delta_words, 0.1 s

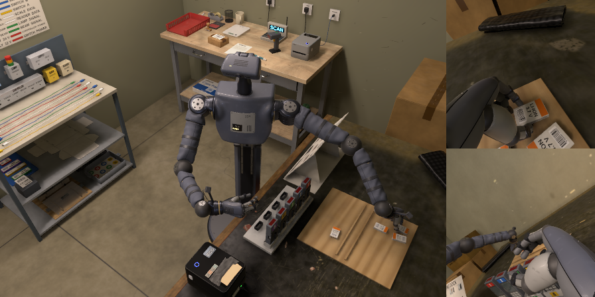R 79 1258 1098, 78 10 62, 62 -20 -76, 28, tips 15 25 124, 23 68 126, 6 68 125, -10 41 66, -21 39 59. L 781 1488 1095, 27 94 -21, -62 0 -78, 20, tips 15 -23 125, 15 -72 125, 7 -43 74, -10 -40 66, -21 -39 60. Base. Camera 2362, -3 66 75, 100 4 0

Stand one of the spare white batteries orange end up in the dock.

R right 0 open 1t500500500i500500500m500500500r500500500l500500500 L right 0 close 17t501486496i502514497m500500497r500500497l501500497 B500500500
